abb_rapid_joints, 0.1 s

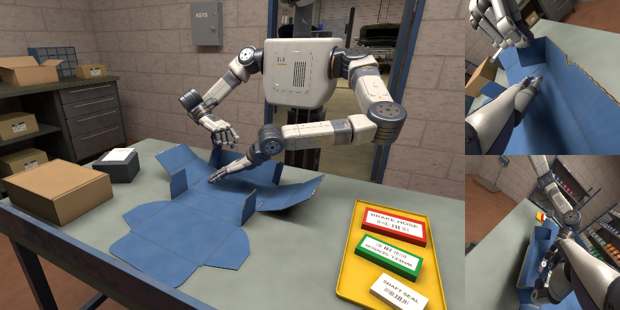R joints 31 36 -30 109 85 -76 -42, 463 -88 87, 2 25 -97, 8 96 25, 27, tips 17 18 106, 16 77 107, 6 44 74, -10 40 66, -22 39 60. L joints 64 29 -82 87 86 -51 -34, 529 11 -11, 2 1 -100, -11 99 0, 30, tips 55 -104 74, 27 -145 95, 0 -154 101, -18 -145 97, -40 -123 85. Torso joints 661. Base. Camera 1185 427 450, -76 -52 -40, -56 83 -1
T_ROB_R: MoveAbsJ [30.7,35.7,-30.1,109.2,84.8,-76.0,-42.5], vmax, fine, tool0;
T_ROB_R: g_MoveTo 26.8;
T_ROB_R: Set_thumb [17.1,18.4,106.3];
T_ROB_R: Set_index [16.1,76.7,107.4];
T_ROB_R: Set_middle [6.2,43.5,74.5];
T_ROB_R: Set_ring [-10.0,40.4,66.1];
T_ROB_R: Set_little [-21.7,39.4,60.0];
T_ROB_L: MoveAbsJ [63.5,29.1,-82.3,87.0,85.7,-50.6,-33.7], vmax, fine, tool0;
T_ROB_L: g_MoveTo 30.4;
T_ROB_L: Set_thumb [55.3,-103.7,74.1];
T_ROB_L: Set_index [27.2,-144.5,94.8];
T_ROB_L: Set_middle [-0.2,-153.6,101.2];
T_ROB_L: Set_ring [-17.7,-145.0,97.4];
T_ROB_L: Set_little [-40.3,-123.4,84.8];
Set_torso [661.3];
Set_base [0.0,0.0,0.0];

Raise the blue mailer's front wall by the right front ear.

T_ROB_R: MoveAbsJ [33.8,33.1,-31.1,101.6,85.5,-76.6,-46.9], vmax, fine, tool0;
T_ROB_R: g_MoveTo 28.5;
T_ROB_R: Set_thumb [12.4,17.0,106.4];
T_ROB_R: Set_index [16.0,76.8,107.4];
T_ROB_R: Set_middle [6.2,43.5,73.8];
T_ROB_R: Set_ring [-10.0,40.2,66.6];
T_ROB_R: Set_little [-21.5,39.3,60.0];
T_ROB_L: MoveAbsJ [64.4,27.1,-84.3,84.7,84.8,-53.9,-32.9], vmax, fine, tool0;
T_ROB_L: g_MoveTo 15.4;
T_ROB_L: Set_index [26.7,-143.8,96.6];
T_ROB_L: Set_middle [6.7,-126.6,123.2];
T_ROB_L: Set_ring [-17.5,-145.9,96.6];
T_ROB_L: Set_little [-40.6,-124.7,83.8];
Set_torso [660.0];
Set_base [0.0,0.1,0.0];
